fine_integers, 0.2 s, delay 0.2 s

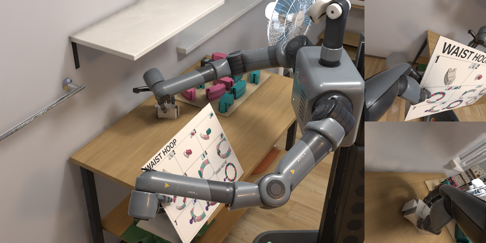R 605 -386 50, -21 3 -98, -11 -99 0, 32, tips 17 21 123, 26 69 125, 6 70 124, -14 67 121. L 581 301 148, -67 -55 -50, -74 44 51, 0, tips 17 -39 124, 24 -51 125, 6 -53 124, -13 -53 121. Camera 510 1410 1205, 1 -82 -57, -100 0 -2
60532,-38588,5008,-31049,1714,3242,3172,1730,2134,12347,2557,6947,12472,560,6966,12449,-1439,6720,12105,58069,30084,14808,12810,-16552,380,0,1716,-3856,12376,2384,-5134,12519,560,-5266,12408,-1309,-5289,12085

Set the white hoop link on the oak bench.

60569,-38582,4306,-31052,1717,3240,1702,2030,5446,11227,2362,5001,11877,560,5944,12156,-1443,6229,11952,58039,30087,14852,12820,-16548,358,0,2400,-7257,10576,2185,-3055,11628,560,-4693,12137,-1308,-4720,11813
